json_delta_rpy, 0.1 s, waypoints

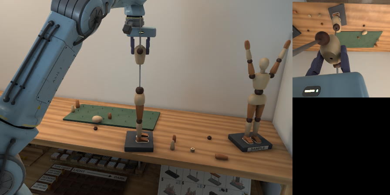R 578 -174 393, 1 0 -100, -24 97 0, 43. Camera -297 -430 541, 91 22 -34, 24 -97 2

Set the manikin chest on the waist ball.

{"arm": {"position": {"x": -0.6, "y": -0.4, "z": -6.0}, "rotation": {"roll": -0.5, "pitch": 0.5, "yaw": -0.1}, "grip": 0.50}}
